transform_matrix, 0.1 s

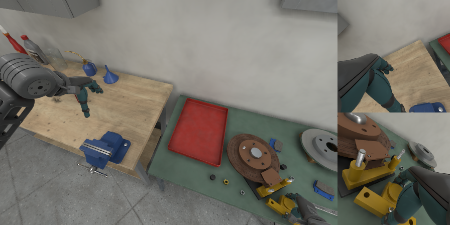R 308 -520 34, 0 1 -100, 82 -58 0, 75, tips 15 4 125, 24 94 126, 7 94 125, -10 43 56. L 557 308 397, 0 0 -100, -100 0 0, 96, tips 15 12 123, 21 -106 124, 4 -106 125, -13 -107 122. Base. Camera 234 6 778, 61 4 -79, 7 -100 0
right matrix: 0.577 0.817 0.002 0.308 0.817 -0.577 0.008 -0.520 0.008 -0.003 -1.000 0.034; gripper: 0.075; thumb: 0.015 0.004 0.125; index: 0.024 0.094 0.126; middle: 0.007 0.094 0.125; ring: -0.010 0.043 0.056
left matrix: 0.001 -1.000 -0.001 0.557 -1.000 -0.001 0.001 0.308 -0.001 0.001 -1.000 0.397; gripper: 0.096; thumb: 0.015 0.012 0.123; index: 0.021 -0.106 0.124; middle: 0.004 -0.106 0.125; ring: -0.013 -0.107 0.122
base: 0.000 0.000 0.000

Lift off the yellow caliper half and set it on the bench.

right matrix: 0.578 0.816 0.002 0.309 0.816 -0.578 0.009 -0.520 0.009 -0.004 -1.000 0.035; gripper: 0.060; thumb: 0.017 0.042 0.119; index: 0.023 0.075 0.126; middle: 0.006 0.074 0.123
left matrix: 0.000 -1.000 0.000 0.557 -1.000 0.000 0.000 0.308 0.000 0.000 -1.000 0.397
